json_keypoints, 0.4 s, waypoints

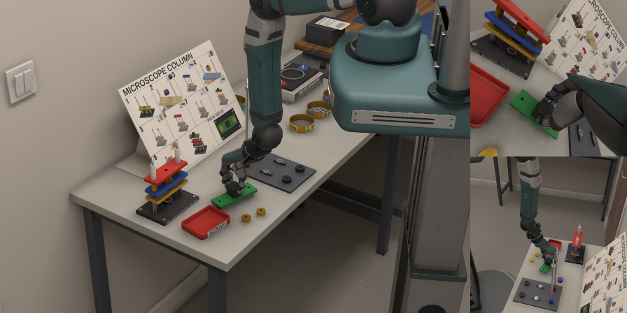R 387 -300 47, 0 0 -100, 71 -70 -1, 27, tips 15 26 125, 24 68 126, 6 68 125. Base. Camera 172 1423 1220, 10 -84 -53, -99 -12 0
{"arm": {"points": [387.7, -300.9, 166.6, 370.8, -284.0, 46.7, 403.9, -316.7, 46.5], "thumb": [15.0, 26.2, 124.7], "index": [23.6, 67.6, 126.1], "middle": [5.8, 67.8, 125.0]}, "base": [0.0, 0.0, 0.000]}

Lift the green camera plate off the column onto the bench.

{"arm": {"points": [386.4, -301.0, 155.5, 375.0, -289.3, 35.5, 398.0, -311.8, 35.4], "thumb": [16.9, 46.3, 118.9], "index": [22.0, 55.1, 122.9], "middle": [5.5, 58.5, 121.4]}, "base": [0.1, 0.0, 0.000]}
